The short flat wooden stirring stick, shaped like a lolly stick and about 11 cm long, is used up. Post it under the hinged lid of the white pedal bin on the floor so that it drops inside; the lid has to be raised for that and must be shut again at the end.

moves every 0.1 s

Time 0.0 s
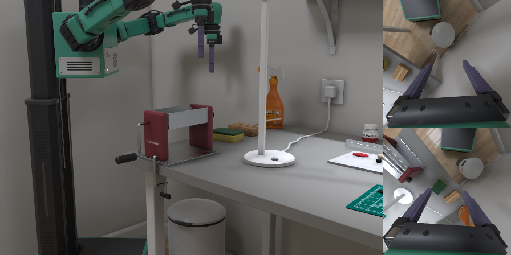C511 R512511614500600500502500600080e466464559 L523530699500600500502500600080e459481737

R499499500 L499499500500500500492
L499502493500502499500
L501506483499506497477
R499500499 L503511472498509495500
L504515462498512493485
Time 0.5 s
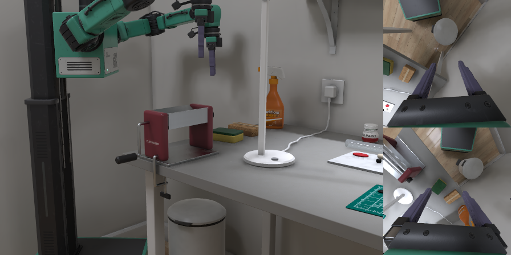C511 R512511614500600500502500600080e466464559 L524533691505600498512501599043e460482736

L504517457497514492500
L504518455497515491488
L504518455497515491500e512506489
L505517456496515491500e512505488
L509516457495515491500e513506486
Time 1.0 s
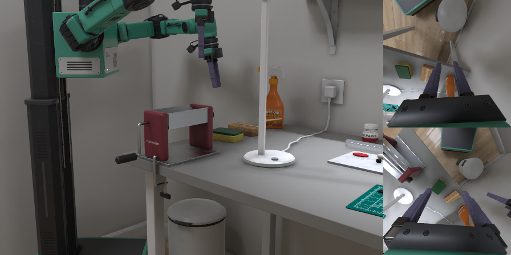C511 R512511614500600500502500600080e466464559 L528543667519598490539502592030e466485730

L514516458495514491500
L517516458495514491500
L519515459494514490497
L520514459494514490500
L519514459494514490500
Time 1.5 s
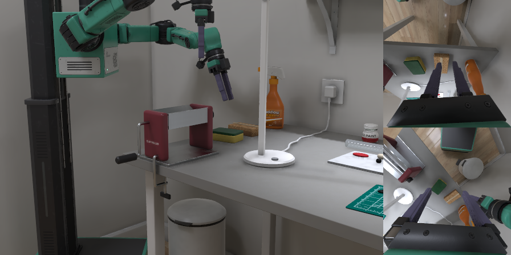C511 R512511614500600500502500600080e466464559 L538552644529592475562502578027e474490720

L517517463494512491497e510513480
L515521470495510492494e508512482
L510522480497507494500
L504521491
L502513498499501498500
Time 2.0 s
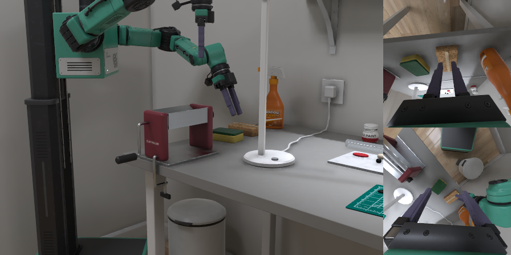C511 R512511614500600500502500600080e466464559 L543563633533588466572500569021e478497712

L500505500
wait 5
L499499501
hold
hold
hold
L499500501
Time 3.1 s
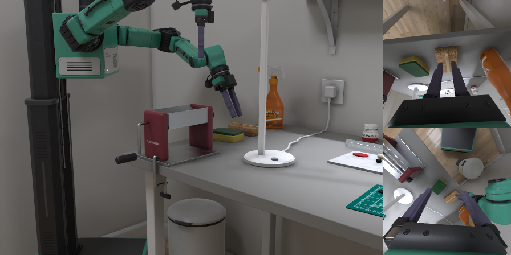C511 R512511614500600500502500600080e466464559 L544564633534587465572500569021e478498712

L498503501
L498505501
L498505501
L499504500
L499504500
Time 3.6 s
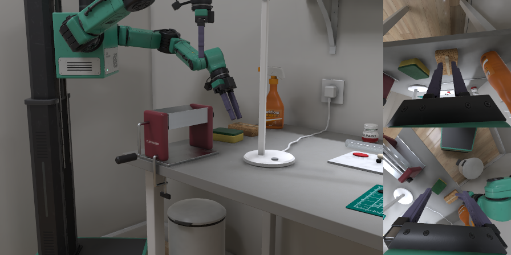C511 R512511614500600500502500600080e466464559 L543566633534587465572500569021e478499712

L499505500
L499504500
L499503500
L499503500
L499503500
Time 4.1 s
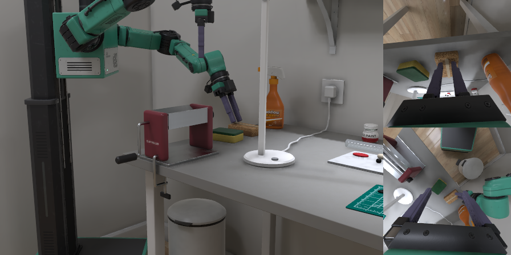C511 R512511614500600500502500600080e466464559 L543569633534587465572500569021e478500711

L499502501
L499503501
L499505501
L499499500
hold
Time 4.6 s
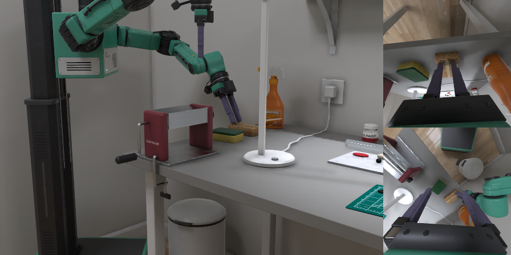C511 R511511614500600500502500600080e466464559 L543569633534587465572500569021e478501712

hold
hold
hold
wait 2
L499499501500500500479
hold
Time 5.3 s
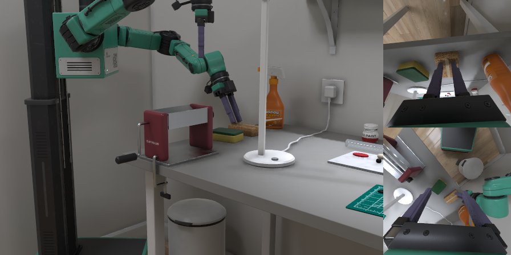C511 R512511614500600500502500600080e466464559 L543569633534587465572500569015e478501712

hold
hold
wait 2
L499487501
L498476503501501498500
L494477512503505494500
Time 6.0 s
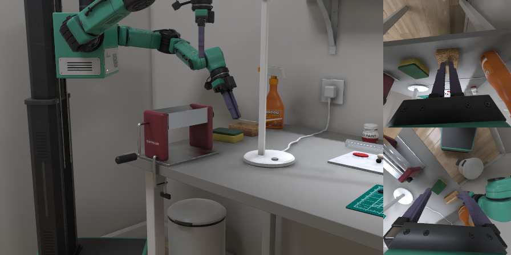C511 R512511614500600500502500600080e466464559 L543564634535587465572499569008e478499713

L492485520505509490500
L491496525506511488500
L491502526506512488500
L490505525506512488500
L490505525506512487500
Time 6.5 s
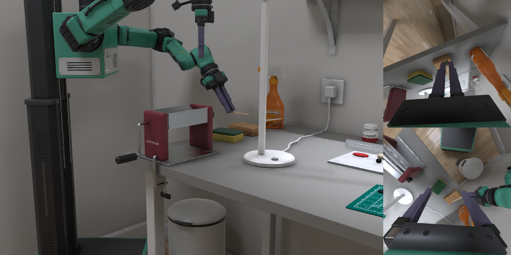C511 R512511614500600500502500600080e466464559 L539562646546582467582475552008e470498727

L490505525506512487500
L490504525507512487500e480500521
L490504524507511487500
L490504524506511487500
L490505524506512488500
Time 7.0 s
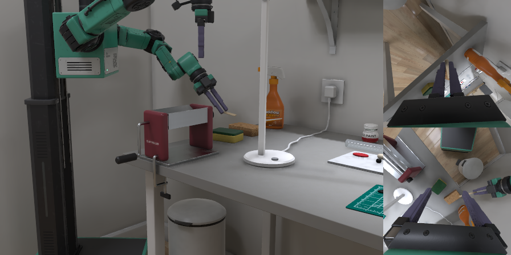C511 R512511614500600500502500600080e466464559 L533564660558574465582450529008e457500738

L490504524506512487500
L489505524506512487500
L488507522507512488500
L486513514509511489500
L484521506510510490500
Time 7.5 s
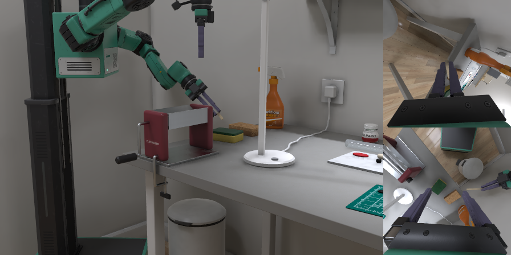C511 R512511614500600500502500600080e466464559 L527569671565565461572430503008e444502746

L482528499512510491500
L481533494514510492500
L481534492514510493500
L480534492514509493500
L479534492514509492500
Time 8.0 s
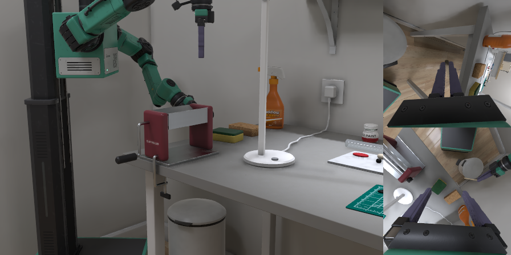C511 R512511614500600500502500600080e466464559 L517586669568565465559424472008e445510743

L480534491514509492500e511518488
L480533491514509493500e512517486
L480534492514509493500e510519485
L480534492514510493500
L480534492514510493500
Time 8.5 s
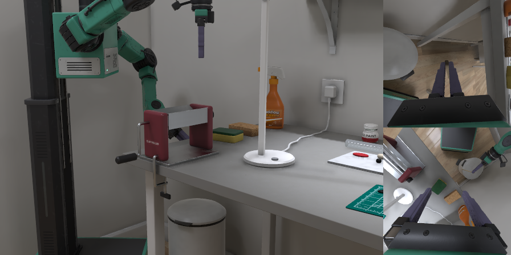C511 R512511614500600500502500600080e466464559 L508604664571564470543427446008e450521736

L480534492514509493500
L480534492514509493500
L480533492515509493500
L480533492515509493500e494526476
L480534492514509493500e491527475
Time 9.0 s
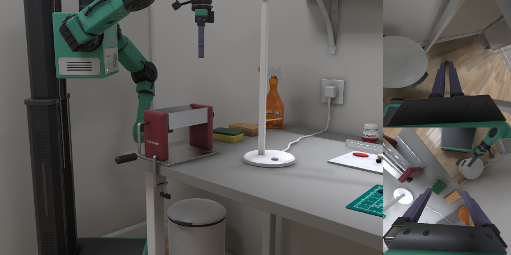C511 R512511614500600500502500600080e466464559 L496624659575561474520443420008e450534724

L479534492514509493500
L480533492514509493500e485525472
L480533492514509493500e481524470
L481531493513508494500
L483527493512507495500
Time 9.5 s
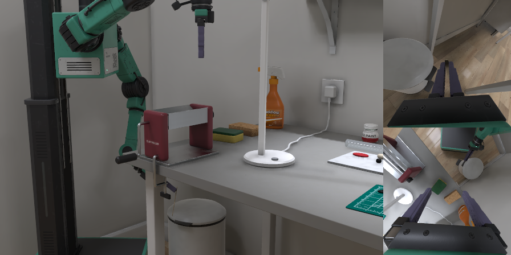C511 R512511614500600500502500600080e466464559 L486642655579557477499464407008e442548707

L488521495510506496500
L491514497507504497500e484509482
L495507499503502499500
hold
L499500500
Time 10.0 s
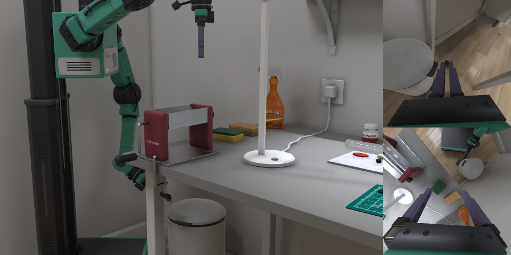C511 R512511614500600500502500600080e466464559 L482649653580556477491474404008e436552699

hold
L500500500
R499503500e500504500 L500503500e500504500
R499509500e500510500 L499509500e500510500
R499515500e500517501 L499515501e500517500
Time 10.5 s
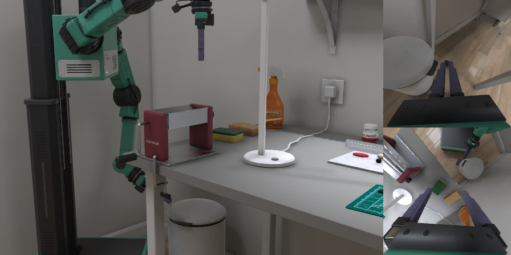C511 R512514614500600500502500600080e466466559 L482652653580556477491474404008e436554699

R499521500e501521500 L500521500e499521497
R499526500e501523499 L500526500e496523491
R499522500e501521500 L500523500e498521495
R499519500e500520501 L499519500501500500500e501520500
R499518501e500520501 L499518500e501520502
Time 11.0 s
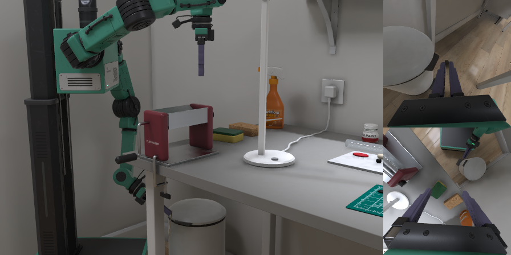C511 R512526614500600500502500600080e466477559 L482664653580556477491474404008e435565697

R499519501e500520501 L500519501e500520500
R499519500e500520500 L500520500e500520499
R499519500e500521500 L500519500e500520500
R499519500e500520500 L499519500e500520501
R499519500e500520500 L499519500e501520501
